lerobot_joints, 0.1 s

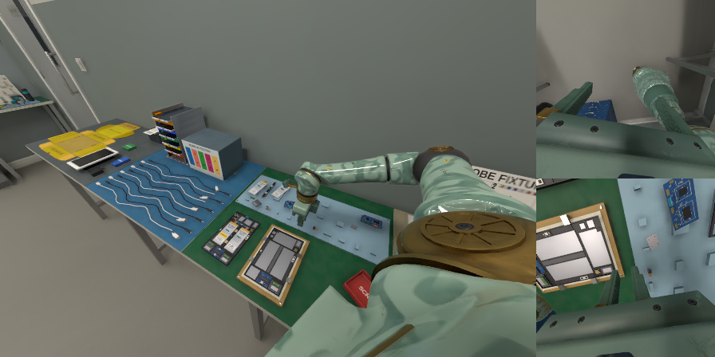R joints 55 77 -79 108 -129 82 -12, 353 -418 989, 0 0 -100, 37 -93 0, 21. L joints 83 91 -78 130 128 -112 75, 299 398 1161, 0 0 -100, 0 -100 0, 110. Torso joints 479. Base. Camera 95 -53 1528, 62 -48 -62, -62 -79 0
{"right_j1.pos": 55.4, "right_j2.pos": 77.2, "right_j3.pos": -78.7, "right_j4.pos": 108.1, "right_j5.pos": -129.3, "right_j6.pos": 82.1, "right_j7.pos": -12.4, "right_grip.pos": 19, "left_j1.pos": 82.6, "left_j2.pos": 91.4, "left_j3.pos": -78.5, "left_j4.pos": 129.7, "left_j5.pos": 128.0, "left_j6.pos": -111.5, "left_j7.pos": 74.7, "left_grip.pos": 100, "t1.pos": 478.6, "forward.pos": 0.0, "left.pos": 0.0, "turn_left.pos": 0.0}

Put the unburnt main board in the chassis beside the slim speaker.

{"right_j1.pos": 55.5, "right_j2.pos": 76.7, "right_j3.pos": -78.7, "right_j4.pos": 107.5, "right_j5.pos": -129.3, "right_j6.pos": 82.4, "right_j7.pos": -12.7, "right_grip.pos": 19, "left_j1.pos": 82.5, "left_j2.pos": 91.0, "left_j3.pos": -78.5, "left_j4.pos": 129.1, "left_j5.pos": 128.0, "left_j6.pos": -111.6, "left_j7.pos": 74.6, "left_grip.pos": 100, "t1.pos": 478.6, "forward.pos": 4.8, "left.pos": 0.4, "turn_left.pos": 0.2}
